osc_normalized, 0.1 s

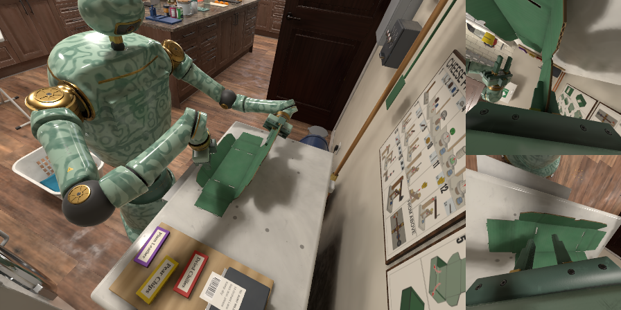R 430 -46 114, 3 31 -95, -47 85 26, 34. L 588 163 109, -4 -96 -26, 97 3 -26, 2. Base. Camera 696 -494 656, -26 67 -70, 90 42 7

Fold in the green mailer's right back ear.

[0.055, -0.067, 0.006, 0.113, 0.127, -0.204, 0.46, 0.000, 0.000, 0.000, 0.000, 0.000, 0.000, 0.99, 0.000, 0.000, 0.000]
